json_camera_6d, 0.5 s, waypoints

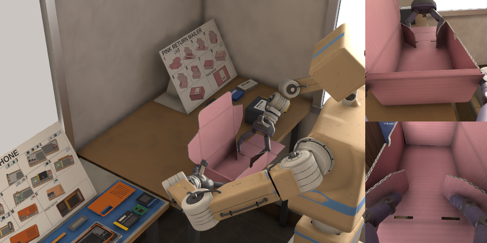R 255 123 2102, -52 83 -20, -77 -36 52, 71, tips 0 -44 147, 0 43 147. L 127 196 1961, 59 -10 80, 77 36 -53, 126, tips 0 78 142, 0 -85 139. Base. Camera 2135, 0 -82 -57
{"right": {"position": [0.255, 0.123, 2.102], "rotation": [-0.365, -0.424, -0.829, -0.773, -0.359, 0.523], "gripper": 0.071, "thumb": [0.000, -0.044, 0.147], "index": [0.000, 0.043, 0.147]}, "left": {"position": [0.127, 0.196, 1.961], "rotation": [0.233, -0.928, -0.292, 0.770, 0.360, -0.527], "gripper": 0.126, "thumb": [0.000, 0.078, 0.142], "index": [0.000, -0.085, 0.139]}, "base": [0.000, 0.000, 0.000]}

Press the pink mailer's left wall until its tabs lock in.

{"right": {"position": [0.325, 0.070, 2.139], "rotation": [-0.364, -0.425, -0.829, -0.773, -0.358, 0.523], "gripper": 0.072, "thumb": [0.000, -0.044, 0.146], "index": [0.000, 0.044, 0.147]}, "left": {"position": [0.128, 0.196, 1.961], "rotation": [0.235, -0.927, -0.293, 0.771, 0.361, -0.525], "gripper": 0.126, "thumb": [0.000, 0.061, 0.148], "index": [0.000, -0.057, 0.149]}, "base": [0.000, 0.000, 0.000]}
